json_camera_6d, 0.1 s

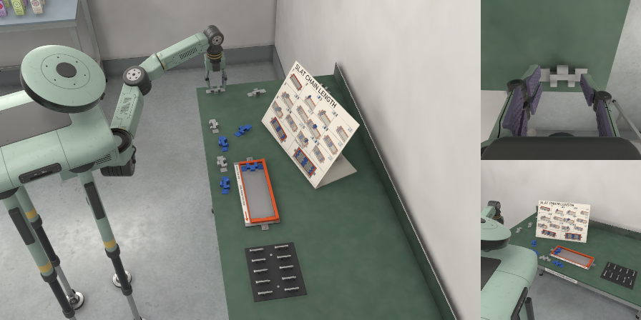R -108 -340 2265, 1 68 73, -99 13 -11, 56. Base. Camera 2349, -1 -68 -73
{"arm": {"position": [-0.108, -0.340, 2.265], "rotation": [0.168, 0.721, -0.672, -0.986, 0.128, -0.110], "gripper": 0.056}, "base": [0.000, 0.000, 0.000]}

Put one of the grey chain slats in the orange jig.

{"arm": {"position": [-0.110, -0.335, 2.275], "rotation": [0.168, 0.721, -0.672, -0.986, 0.128, -0.109], "gripper": 0.056}, "base": [0.000, 0.000, 0.000]}
